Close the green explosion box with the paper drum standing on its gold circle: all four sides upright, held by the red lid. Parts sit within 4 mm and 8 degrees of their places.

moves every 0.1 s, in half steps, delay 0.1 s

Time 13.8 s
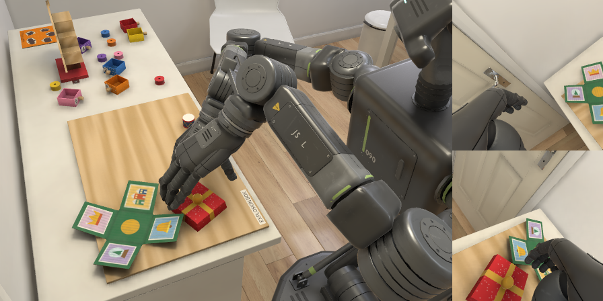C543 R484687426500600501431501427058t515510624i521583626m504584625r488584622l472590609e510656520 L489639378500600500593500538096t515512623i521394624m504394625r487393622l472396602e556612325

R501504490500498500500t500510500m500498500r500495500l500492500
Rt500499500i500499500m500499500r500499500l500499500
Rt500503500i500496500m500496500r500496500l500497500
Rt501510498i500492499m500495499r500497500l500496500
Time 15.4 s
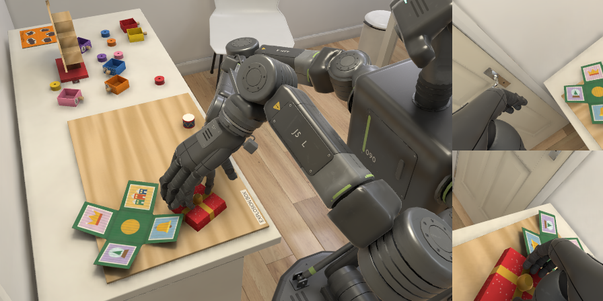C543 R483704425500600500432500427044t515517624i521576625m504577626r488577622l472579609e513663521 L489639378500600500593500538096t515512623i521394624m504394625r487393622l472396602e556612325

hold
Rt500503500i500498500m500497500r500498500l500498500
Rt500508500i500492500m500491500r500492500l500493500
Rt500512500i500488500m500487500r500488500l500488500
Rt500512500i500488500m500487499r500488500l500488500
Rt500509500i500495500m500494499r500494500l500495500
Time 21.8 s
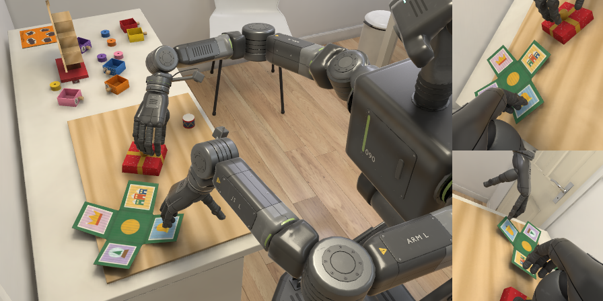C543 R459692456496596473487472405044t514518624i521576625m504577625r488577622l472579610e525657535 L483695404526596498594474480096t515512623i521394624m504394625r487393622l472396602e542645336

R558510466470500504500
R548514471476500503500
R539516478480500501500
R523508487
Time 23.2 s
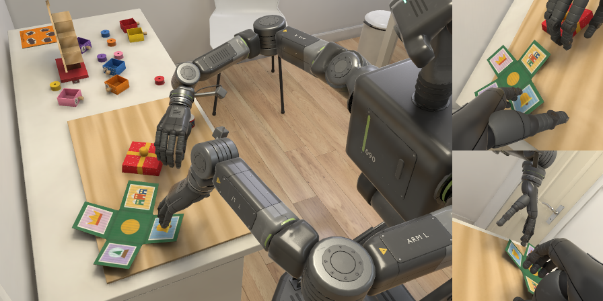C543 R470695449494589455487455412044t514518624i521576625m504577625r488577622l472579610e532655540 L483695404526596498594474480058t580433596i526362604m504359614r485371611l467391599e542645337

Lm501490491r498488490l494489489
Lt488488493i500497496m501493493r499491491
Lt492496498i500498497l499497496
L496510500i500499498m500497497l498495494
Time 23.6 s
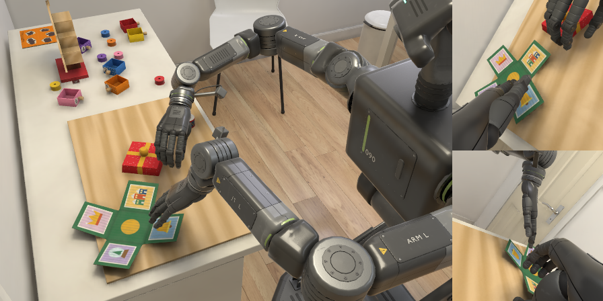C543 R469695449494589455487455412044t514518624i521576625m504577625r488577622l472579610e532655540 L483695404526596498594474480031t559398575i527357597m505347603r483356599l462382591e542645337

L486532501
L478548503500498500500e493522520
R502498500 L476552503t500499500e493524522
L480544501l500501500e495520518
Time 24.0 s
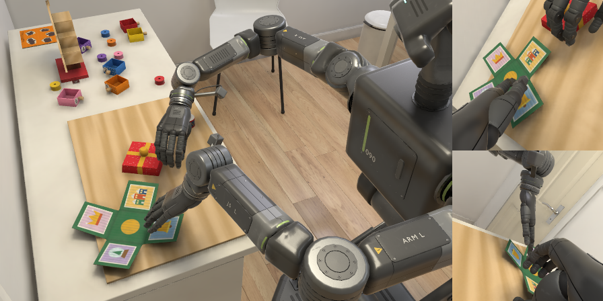C543 R469695449494589455487455412044t514518624i521576625m504577625r488577622l472579610e532655540 L479703405526596498594474480030t555397575i527357597m505347602r483355597l460378587e541649340

L488538501
L494526498
L500518498l499497496
L502512500t501500500l499496495
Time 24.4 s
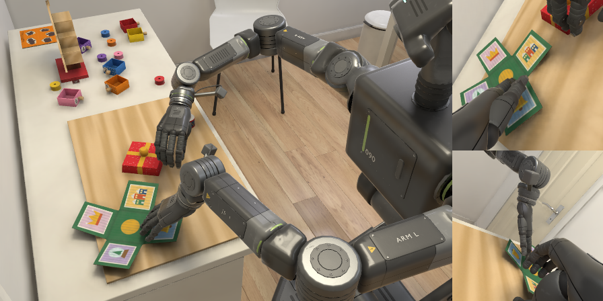C543 R470695449494589455487455412044t514518624i521576625m504577625r488577622l472579610e532655540 L477709405526596498594474480029t555396574i527357597m505347602r483355597l461381590e541652341

L502512500
L502510500
L504508498m500501501
Lt499499500
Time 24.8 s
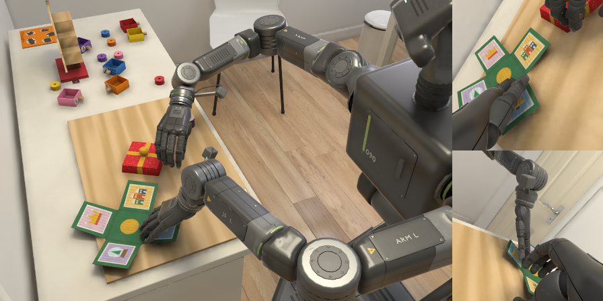C543 R470695449494589455487455412044t514518624i521576625m504577625r488577622l472579610e532655540 L477711405525597498595475480031t557396574i527357597m504345600r483355597l460380589e541653341

Lm500503503
Lt501500500
Lt500501500m499503504
Lt501500500
R502498498500500502500 L504500500t499499500
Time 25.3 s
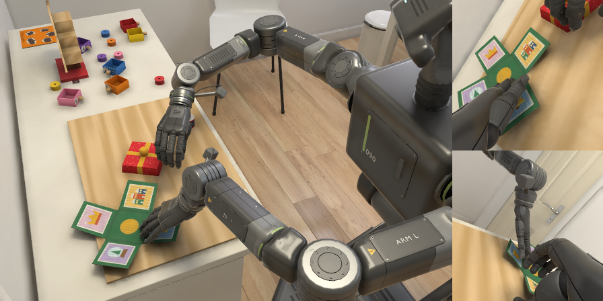C543 R470695449494589455487455412044t514518624i521576625m504577625r488577622l472579610e532655540 L477711405525597498595476480032t558397574i527357597m505345600r483355597l460380588e541653341

L512500501t497499500m499504505
L522500507t498499500
L533500510m500504505
R504498498 L541500514m501506506
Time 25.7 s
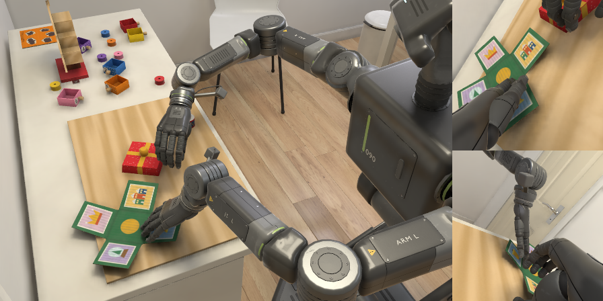C543 R469696449493589455487455412044t514518624i521576625m504577625r488577622l472579610e532655540 L479711406525597498595476480031t556396574i527357597m503344600r483355597l460380588e541653340

L547500515m502506506
R502500500 L553502519t501501500
L557502522m502505505e502496494
L559502522t500500501m502505506e502496496
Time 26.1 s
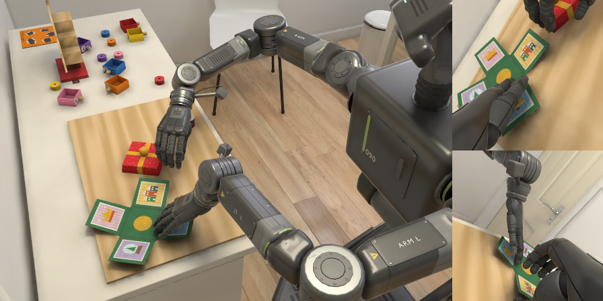C543 R470696449493589455487455412044t514518624i521576625m504577625r488577622l472579610e532655540 L487711409524597498595476481030t556396574i527357597m503346601r483355597l460379588e542653338

R502498498498498500500 L557502520e502498498
L553502519t499499500e502504498
R502500498 L545502515e500502500
L537502512l500498497e498500502
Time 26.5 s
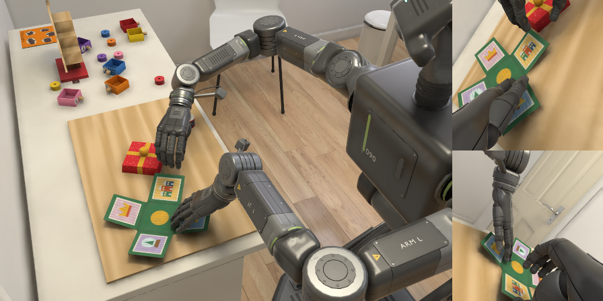C543 R469696449494589454488454412044t514518624i521576625m504577625r488577622l472579610e532656540 L497711413524597498595476481030t556396575i527357597m504346601r483355597l460379588e542653337

L524502507t501500500m502506506
hold
Lt499500500
Lt497499500
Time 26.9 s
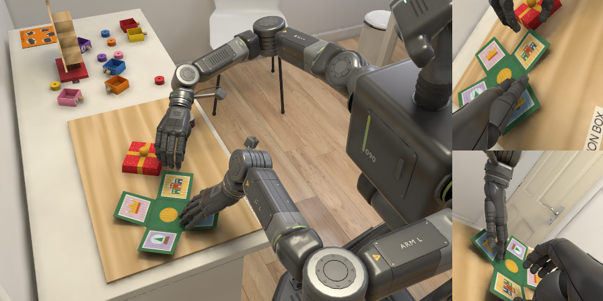C543 R469696449494589454488454412044t514518624i521576625m504577625r488577622l472579610e532656540 L500711415524597498595476481030t557397574i527357597m505347602r483355597l461379588e542652337

Lm501505506
R502506498 Lt496499500
R500522494502500500500 L506500500t501500500
R498536492e492510493
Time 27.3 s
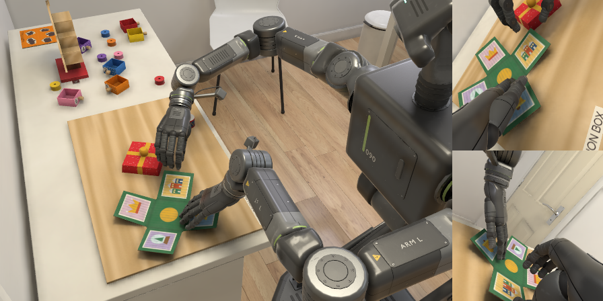C543 R469697449494589454488454412044t514518624i521576625m504577625r488577622l472579610e532657540 L500711415524597498595476481029t553395574i527357597m505347602r483355597l461379588e542652337

R498540492
R498534492 L504502500m500505505
R501530490
R501522484
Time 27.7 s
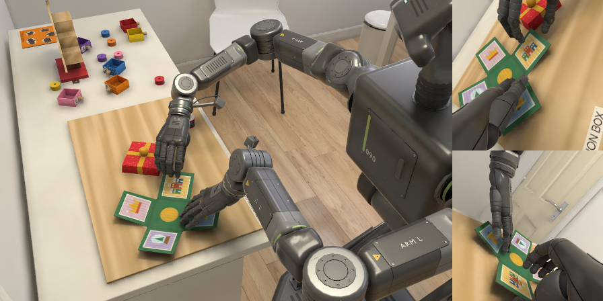C543 R469705448494589455488455412044t514518624i521576625m504577625r488577622l472579610e530659538 L500710415524597498595476481029t555396574i527357597m505347603r483355597l461379588e542652337

R499512478
R499496476
R499478478 Lm500504504
R501464478
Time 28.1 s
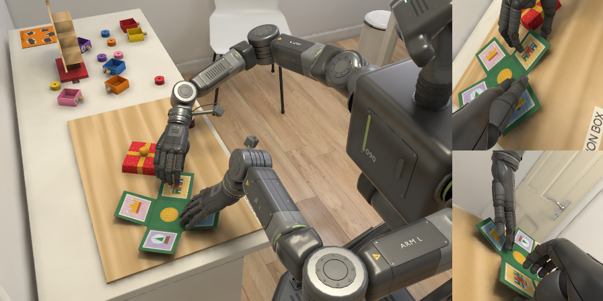C543 R468706444494589455488455412044t514518624i521576625m504577625r488577622l472579610e528661536 L500711415524597498595476481029t555396574i527357597m505347603r483355597l461379588e542652337

R498458474
R498456466
R497458458
R497460450
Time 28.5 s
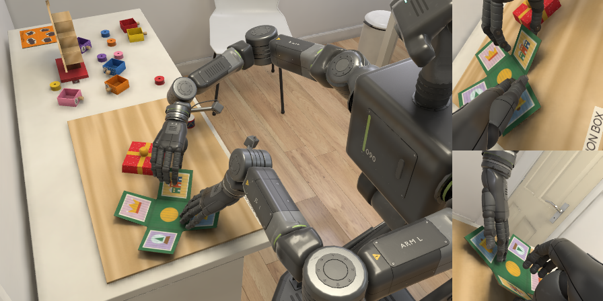C543 R467699439494589455488455412044t514517624i521576625m504577625r488577622l472579610e525661534 L500711415525597498595476481029t555396574i527357597m504347602r483355597l461379588e542652337

R497466446t501500500
R495474444
R494484442 Lm500503504
R494494442e468506466
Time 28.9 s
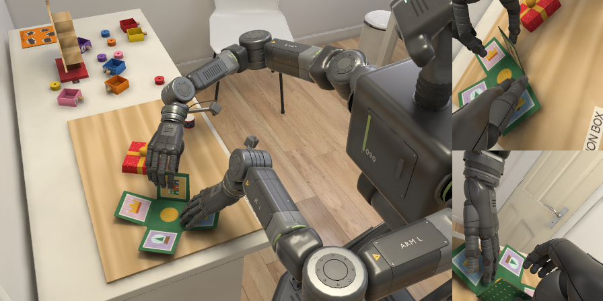C543 R466694429494589455488455412044t515517624i521576625m504577625r488577622l472579610e519663528 L500711415525597498595476480029t555396574i527357597m504347602r483355597l461379588e542652337

R497500446
R497506454 Lm501504504
R498510460 Lm501503503
R501506484 Lm501503504
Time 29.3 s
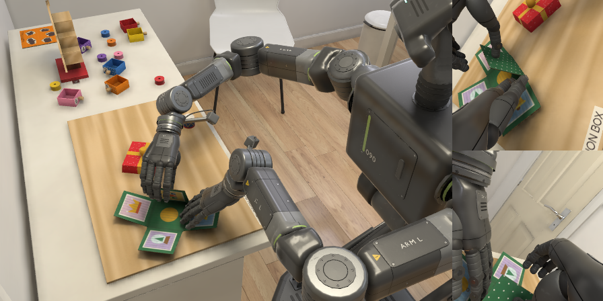C543 R465694419494589455488455412044t515517624i521576625m504577625r488577622l472579610e514664522 L500711415524597498595476480029t555396574i527357597m504347602r483355597l461379588e542652337

R505492520
R507484552
R510488564 Lm500503503
R510500566 Lm500503504
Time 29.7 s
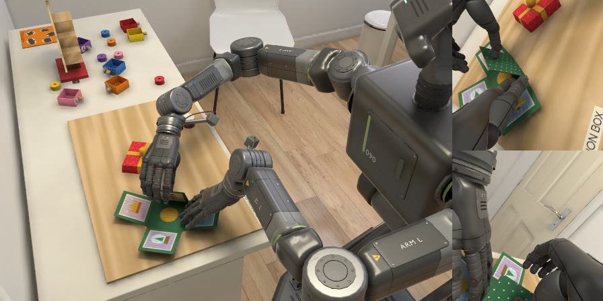C543 R465694423494589455488455412044t515517624i521576625m504577625r488577622l472579610e518663527 L500710415524597498595476481029t555396574i527357597m505347603r483355597l461379588e542652337

R510512562 Lm500503502
R509510552
R508496536 Lm501501500
R505470524 Lm501503503
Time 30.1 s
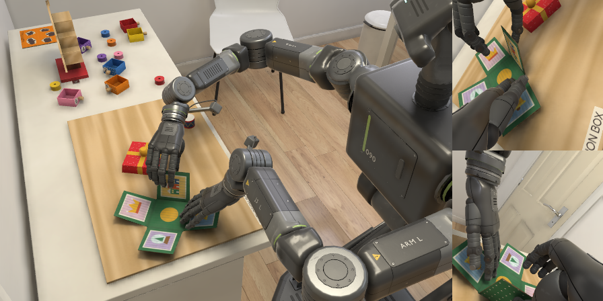C543 R467695434494589455488454412044t515517624i521576625m504577625r488577622l472579610e524661533 L500711415525597498595476481029t555396574i527357597m504347602r483355597l461379588e542652337

R505442520 Lm501504504
R497436510506504498500
R482456497515512491500 Lm501505505
R467476484523520487500 Lm500503504
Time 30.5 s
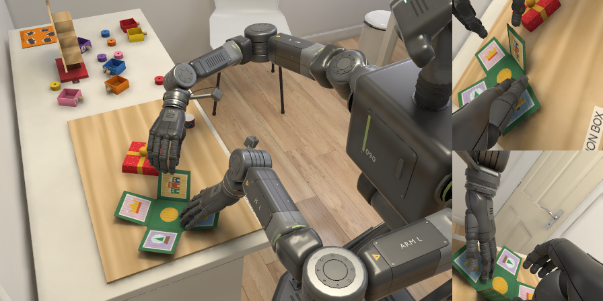C543 R467686438494590457486457411044t515517624i521576625m504577625r488577622l472579610e524657534 L500711415525597498595475481029t555396574i527357597m504347602r483355597l461379588e542652337

R461486480527524484500e456486463
R461488480529524484500
R461492482529524484500 Lm500504504
R461494482527524486500
